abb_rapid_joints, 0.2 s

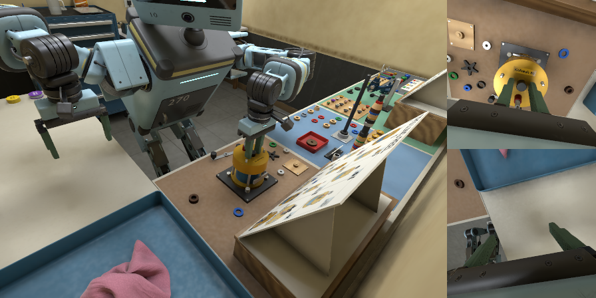R joints 68 128 -22 131 124 -82 20, 295 -439 211, 0 0 -100, 0 -100 0, 110. L joints 133 6 -89 85 -82 93 -102, 501 -36 125, 0 0 -100, -1 -100 0, 31. Torso joints 290. Base. Camera 862 -513 577, -57 55 -61, 66 75 6
T_ROB_R: MoveAbsJ [68.1,127.8,-22.1,130.8,124.5,-82.4,20.2], vmax, fine, tool0;
T_ROB_R: g_MoveTo 110.0;
T_ROB_L: MoveAbsJ [133.0,6.3,-89.1,85.1,-81.6,92.6,-101.6], vmax, fine, tool0;
T_ROB_L: g_MoveTo 31.0;
Set_torso [289.7];
Set_base [0.0,0.0,0.0];

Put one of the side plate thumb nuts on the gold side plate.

T_ROB_R: MoveAbsJ [68.1,127.9,-22.1,130.8,124.5,-82.4,20.2], vmax, fine, tool0;
T_ROB_L: MoveAbsJ [133.8,6.2,-88.4,84.7,-80.8,93.5,-101.8], vmax, fine, tool0;
Set_base [0.0,0.2,0.0];
